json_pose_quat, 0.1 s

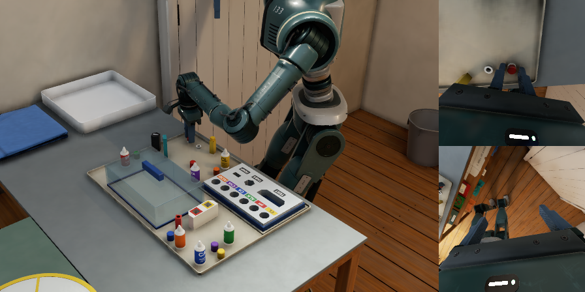R 306 -294 350, 0 0 -100, 0 -100 0, 110. L 409 98 25, 0 0 -100, 35 -94 0, 28. Base. Camera 353 1710 985, -2 -85 -53, -100 3 0
{"right": {"position": [0.306, -0.294, 0.350], "rotation": [0.000, -1.000, 0.000, 0.000], "gripper": 0.110}, "left": {"position": [0.409, 0.098, 0.025], "rotation": [0.000, 0.984, 0.179, 0.001], "gripper": 0.028}, "base": [0.000, 0.000, 0.000]}

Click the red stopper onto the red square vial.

{"left": {"gripper": 0.000}}
